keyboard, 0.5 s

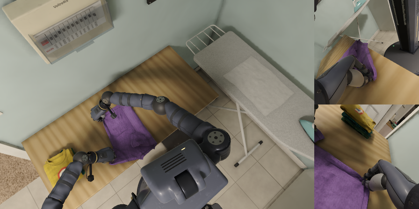R -341 1250 415, 4 100 2, -88 4 -48, 0, tips 15 39 125, 21 51 126, 2 47 126, -12 47 121, -27 49 109. L -260 1246 170, 4 100 1, -94 4 -33, 0, tips 15 -36 126, 23 -48 125, 8 -48 126, -13 -47 121, -28 -49 109. Base. Camera 1266, 0 92 38, 100 0 0

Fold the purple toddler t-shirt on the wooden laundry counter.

R> d5 r15 w4 k2 j3 L> d15 r40 w12 k3 q5 j4
